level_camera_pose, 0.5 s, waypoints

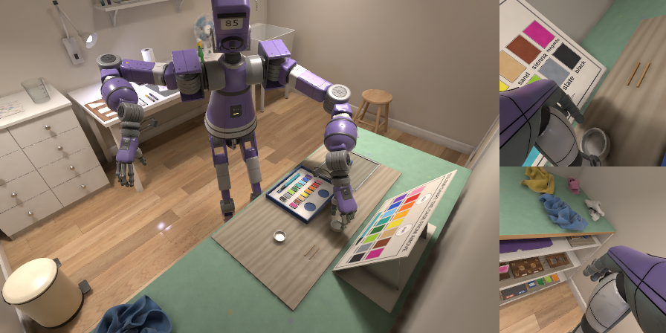R -442 667 752, 0 100 0, -15 0 -99, 96, tips 15 -12 123, 21 106 124, 4 106 125, -13 107 122. L 302 802 622, 0 100 0, -24 0 97, 34, tips 15 -13 124, 15 -80 125, 6 -44 74, -10 -41 66. Base. Camera 854, -2 65 76, 100 3 0
R390667438500600500485500401096t500500500i500500500m500500500r500500500 L576701405500600500476500597034t500500500i500500500m500500500r500500500 B500500500

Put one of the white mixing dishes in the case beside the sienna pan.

L576707405500600500476500597034m500500499
